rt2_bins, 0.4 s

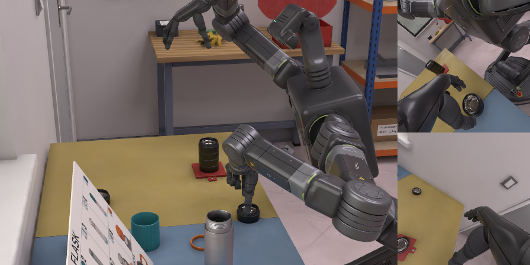R 447 -139 346, 0 0 -100, 100 0 0, 96, tips 15 -12 123, 21 106 124, 4 106 125, -13 107 122, -28 104 102. L 297 247 50, 0 0 -100, 9 100 0, 72, tips 15 -3 125, 24 -90 125, 6 -90 125, -10 -40 66, -21 -39 60. Base. Camera 424 1617 794, 0 -93 -38, -100 1 0

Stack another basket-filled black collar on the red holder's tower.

0 128 128 128 128 128 128 0 128 128 128 128 128 128 128 128 128 128 128 128 128 128 128 127 131 107 127 127 127 63 128 128 128 128 128 128 128 128 128 128 128 128 128 128 128 128 128 128
